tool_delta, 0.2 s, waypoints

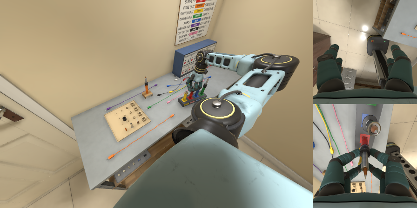R 246 485 549, -8 99 -6, 55 -1 -84, 16, tips 18 -16 130, 19 16 131, -19 6 127, -19 -4 127. L -433 292 -79, 0 100 0, 62 0 78, 112, tips 19 66 131, 19 -66 131, -19 -66 131, -19 66 131. Base. Head -52 50. Camera 619, 0 76 65, 100 0 0

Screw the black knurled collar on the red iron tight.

R502493499505500546485t501527486i500459472m500471478r500528479 L500500500 B500500500 E501500
